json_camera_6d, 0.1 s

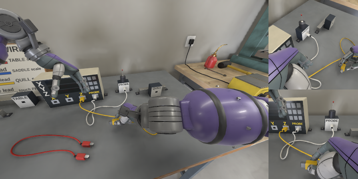R -64 135 370, -55 73 40, -8 -53 84, 0, tips 21 53 120, 22 77 127, 6 40 64, -10 38 58. L -222 7 348, 27 96 1, -41 12 -90, 96, tips 15 12 123, 21 -106 124, 4 -106 125, -13 -107 122. Base. Camera 380, 0 -82 -58
{"right": {"position": [-0.064, 0.135, 0.370], "rotation": [-0.829, -0.433, -0.353, -0.083, -0.529, 0.845], "gripper": 0.000, "thumb": [0.021, 0.053, 0.120], "index": [0.022, 0.077, 0.127], "middle": [0.006, 0.040, 0.064], "ring": [-0.010, 0.038, 0.058]}, "left": {"position": [-0.222, 0.007, 0.348], "rotation": [0.872, -0.238, -0.429, -0.411, 0.121, -0.903], "gripper": 0.096, "thumb": [0.015, 0.012, 0.123], "index": [0.021, -0.106, 0.124], "middle": [0.004, -0.106, 0.125], "ring": [-0.013, -0.107, 0.122]}, "base": [0.000, 0.000, 0.000]}

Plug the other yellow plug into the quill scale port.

{"right": {"position": [-0.049, 0.121, 0.371], "rotation": [-0.840, -0.502, -0.206, 0.046, -0.444, 0.895], "gripper": 0.000, "thumb": [0.024, 0.070, 0.110], "index": [0.021, 0.057, 0.124], "middle": [0.005, 0.040, 0.064], "ring": [-0.010, 0.038, 0.058]}, "left": {"position": [-0.222, 0.007, 0.347], "rotation": [0.872, -0.238, -0.429, -0.411, 0.121, -0.903], "gripper": 0.096, "thumb": [0.015, 0.012, 0.123], "index": [0.021, -0.106, 0.124], "middle": [0.004, -0.106, 0.125], "ring": [-0.013, -0.107, 0.122]}, "base": [0.000, 0.000, 0.000]}
